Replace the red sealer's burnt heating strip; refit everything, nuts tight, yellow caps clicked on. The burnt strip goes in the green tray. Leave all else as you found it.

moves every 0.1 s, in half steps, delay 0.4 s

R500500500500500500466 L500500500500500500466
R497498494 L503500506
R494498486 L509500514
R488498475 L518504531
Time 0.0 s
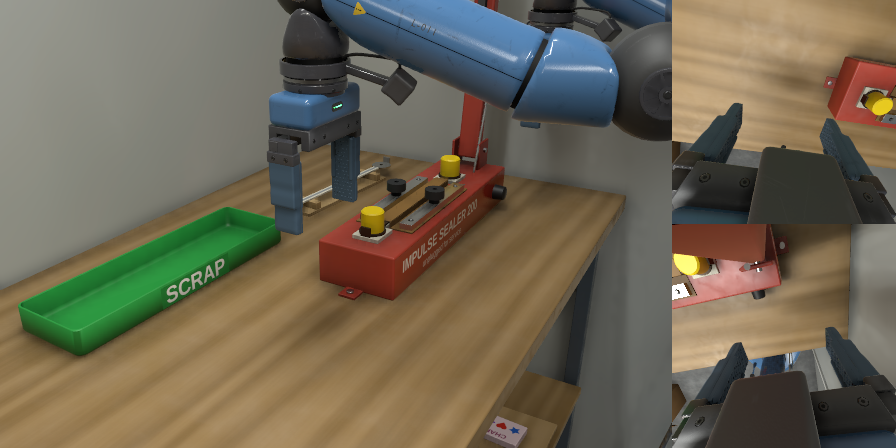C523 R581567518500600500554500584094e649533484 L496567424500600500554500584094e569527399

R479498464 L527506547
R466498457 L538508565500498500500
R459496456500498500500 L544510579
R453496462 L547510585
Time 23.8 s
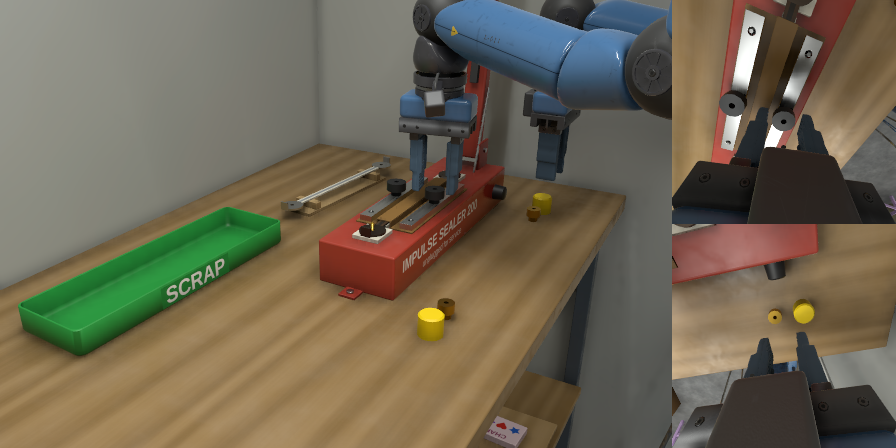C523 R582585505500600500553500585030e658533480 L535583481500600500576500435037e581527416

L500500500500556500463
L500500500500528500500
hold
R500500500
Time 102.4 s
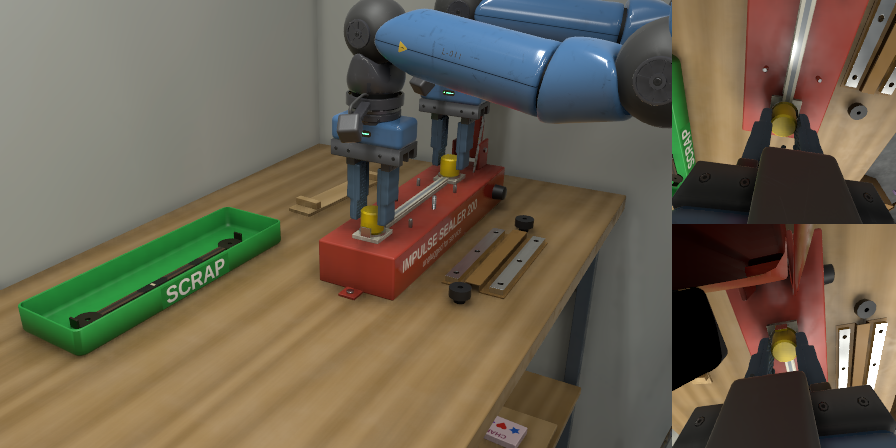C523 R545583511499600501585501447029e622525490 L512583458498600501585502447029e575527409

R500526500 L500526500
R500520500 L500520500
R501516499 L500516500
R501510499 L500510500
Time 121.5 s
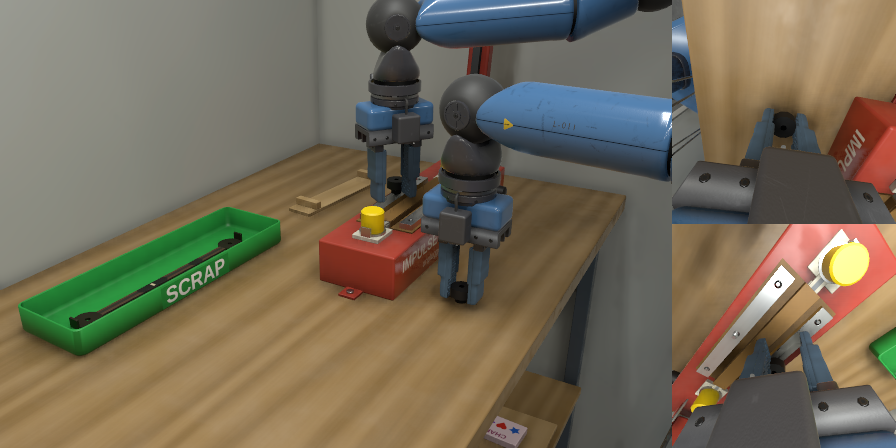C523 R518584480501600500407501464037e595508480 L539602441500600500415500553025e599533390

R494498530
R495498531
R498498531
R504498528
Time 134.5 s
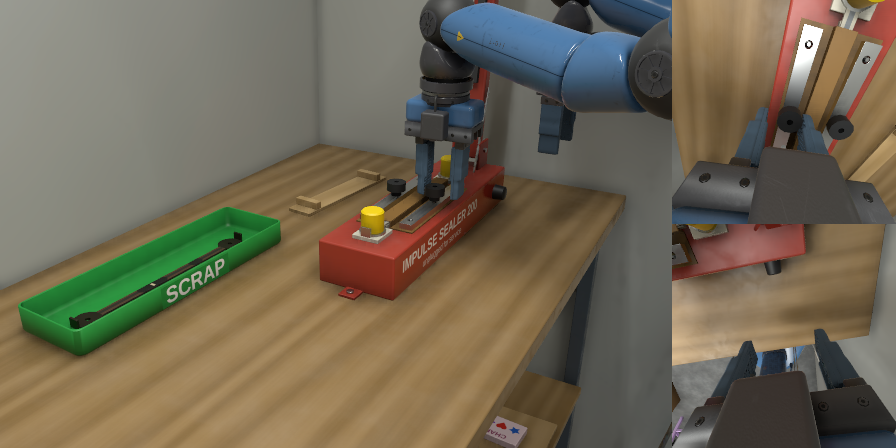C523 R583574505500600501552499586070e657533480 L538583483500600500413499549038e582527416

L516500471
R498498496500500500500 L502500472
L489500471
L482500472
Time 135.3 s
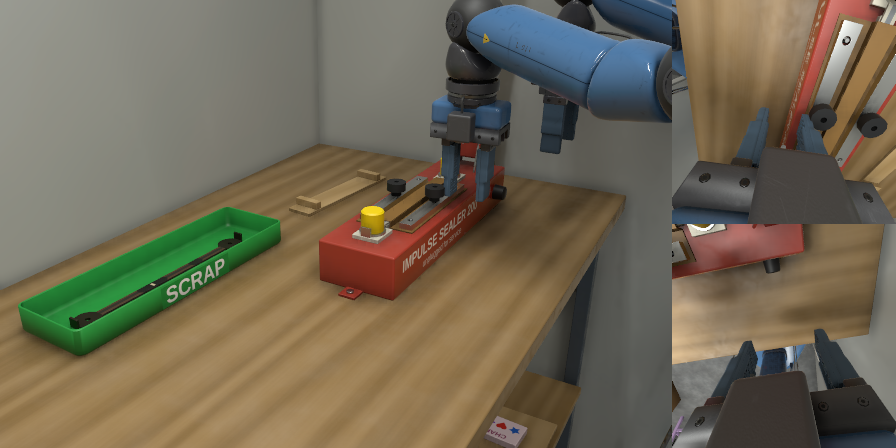C523 R584573505500600500552500586070e657533480 L545583478501600500413501550036e587530410

L471500492
L468500503
L469500515
L477500522
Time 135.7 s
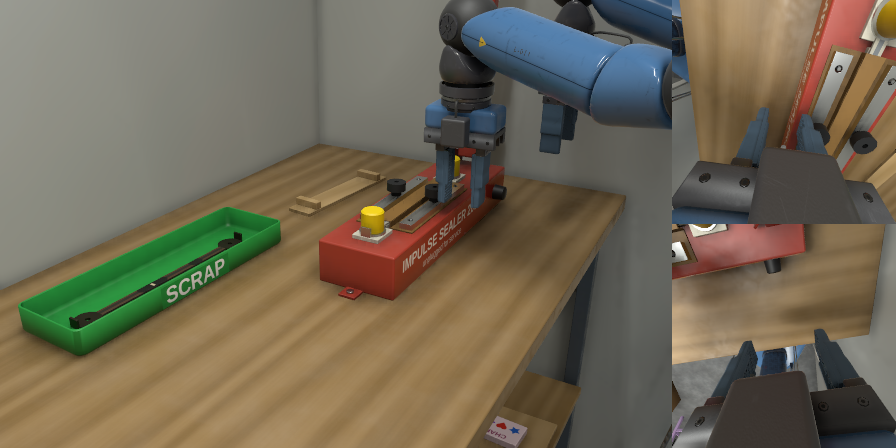C523 R584573505500600500552500586070e657533480 L542583472501600500413501550035e587530408

L484500529
L497500530
L511498529
L519498526
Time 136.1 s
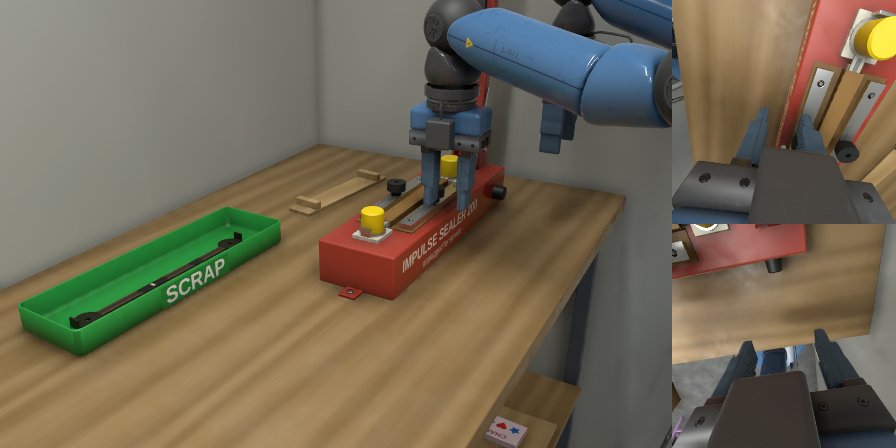C523 R583573505500600501552500586070e657533480 L536583473501600499413501549036e584529410

L519498523
L519498521
L519498518
L525500515
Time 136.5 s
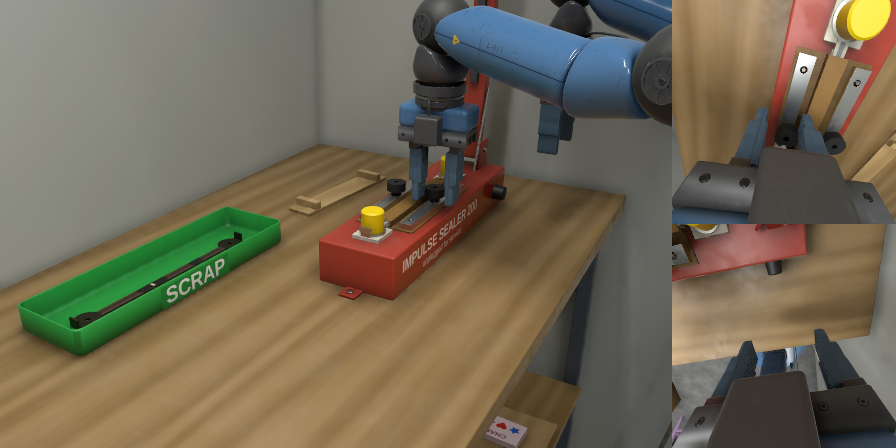C523 R583574506500600500552500586070e657533480 L535583479500600500413500549037e582528414

L530500509
L531500496
L531500485
L526500475
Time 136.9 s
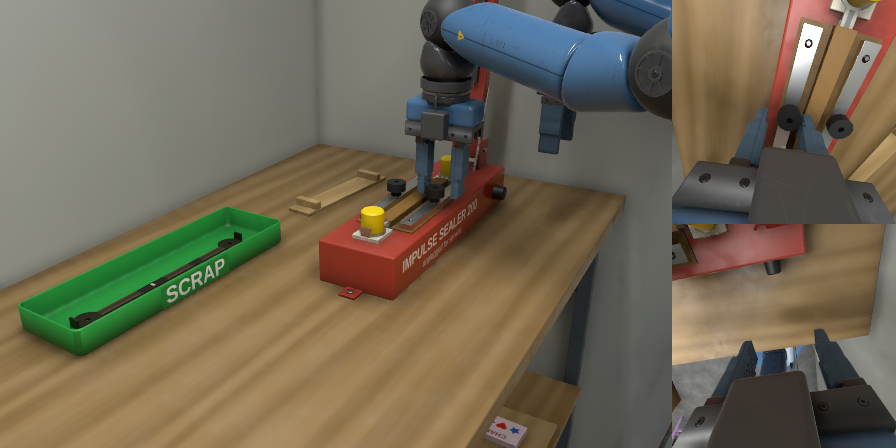C523 R583573505500600500552500586070e657533480 L538583483499600500413499549038e583527416

R501498496 L517500473
L503500470
L489500471
L479500472
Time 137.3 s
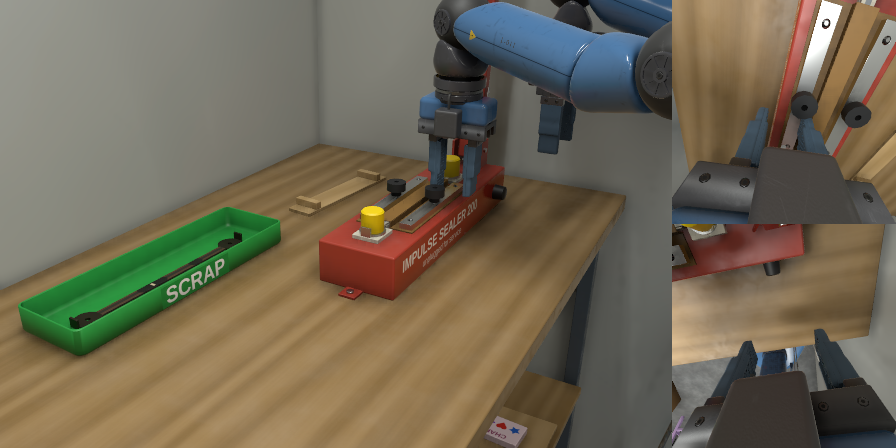C523 R584574506500600500552500586070e657533480 L544583483500600500413500550037e585529414

L478500477
L478500480
L478500482
L474500484
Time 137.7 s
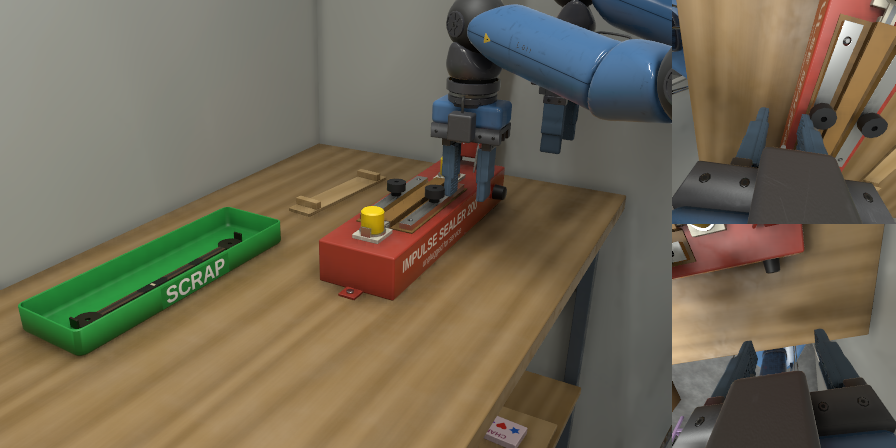C523 R584573505500600500552500586070e657533480 L545583478501600500413501550036e587530410

L470500491
L468500503
L469500515
L477500522
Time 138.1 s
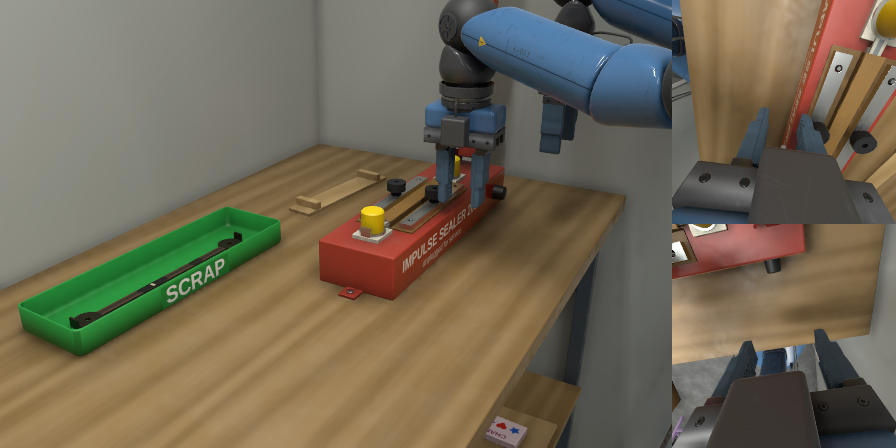C523 R584573505500600500552500586070e657533480 L542583473501600500413501550036e587530408

L484500529
L498500531
L511500529
L518500525
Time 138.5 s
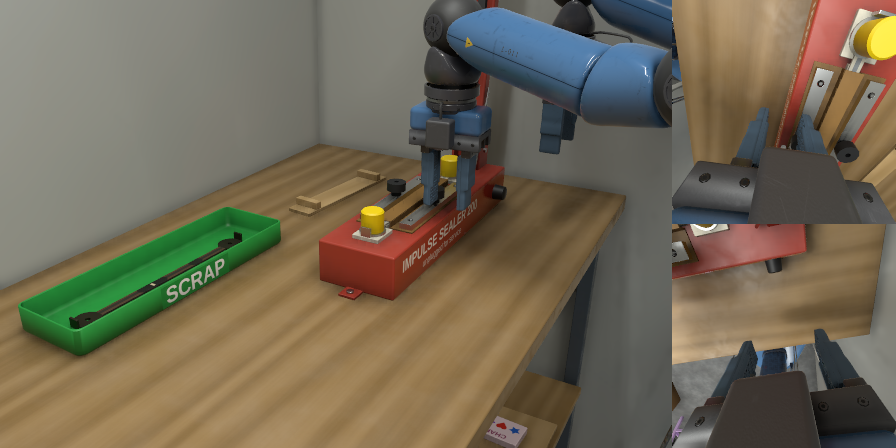C523 R583573505500600501552500586070e657533480 L536583473501600499413501549036e584529410

L516500521501502499462
L505500513
L490500505
L487500502500500500500
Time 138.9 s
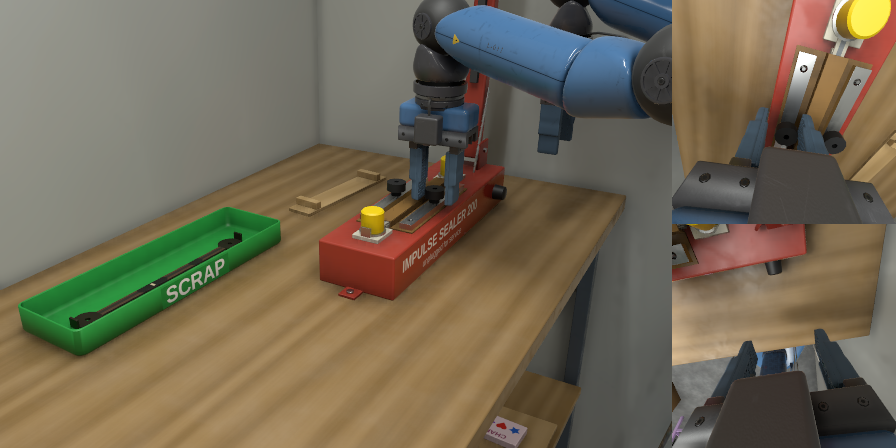C523 R583574506500600500552500586070e657533480 L535584479500600500413500549038e582528414

hold
L499500501
hold
hold
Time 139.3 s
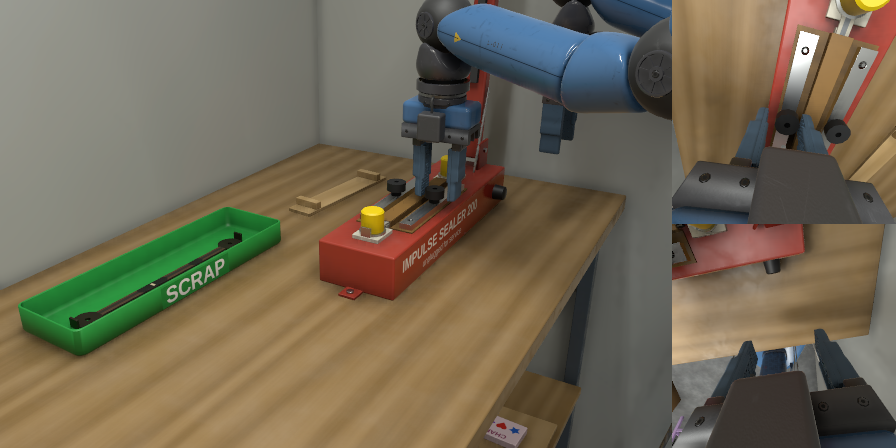C523 R584573505500600500552500586070e657533480 L535584481500600500413500550034e581527416

hold
L499500501500546500500
L499500501500590500500
L499500501500606500500
L499500501500608500500
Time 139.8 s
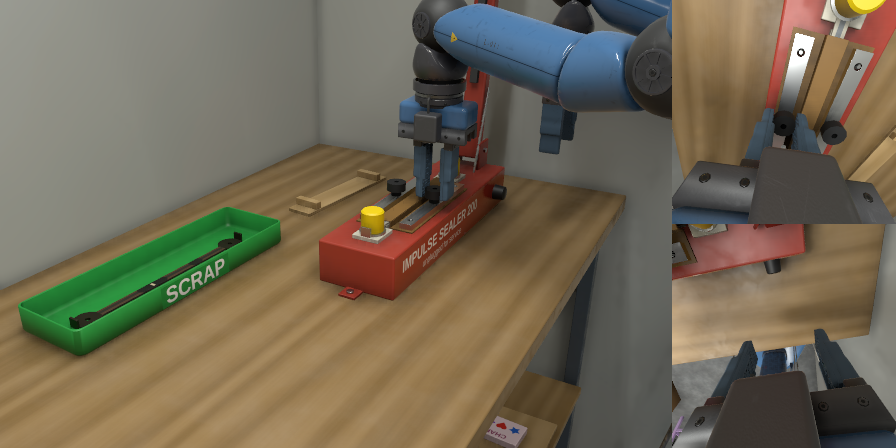C523 R584573505500600500552500586070e657533480 L535584481500600500416500554025e581527416

L499500501500608500500
L500500500500608500500
L500500500500608500500
L500500500500608500500
